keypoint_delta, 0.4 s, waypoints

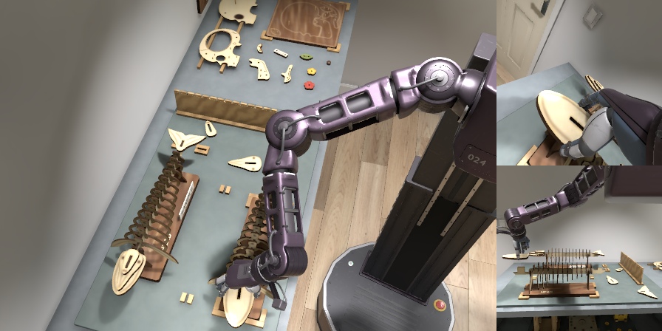R -16 1070 408, 1 100 0, -99 1 13, 66, tips 12 3 105, 20 81 106, 6 81 105, -9 36 47, -18 35 42. Base. Camera 1289, 0 81 58, 100 0 0

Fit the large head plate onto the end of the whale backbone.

R487533495483500492516499506t502529497i499490502m499482499r500500500l500500500 B500500500
